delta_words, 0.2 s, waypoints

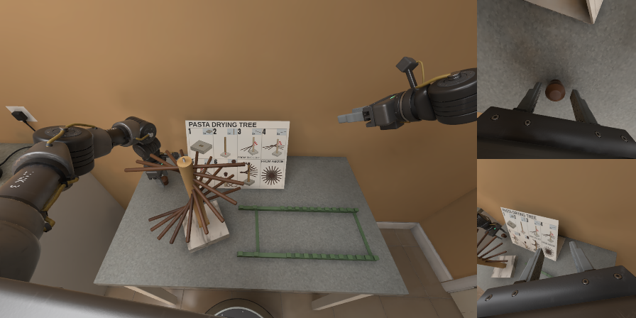R 306 316 444, -40 64 65, 85 0 53, 51. L -338 710 514, 0 100 0, 4 0 -100, 56. Base. Head 8 48. Camera 743, 0 74 67, 100 0 0

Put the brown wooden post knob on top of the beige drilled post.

R right 0 tipaway 0 L down 5 tipaway 0 B500500500
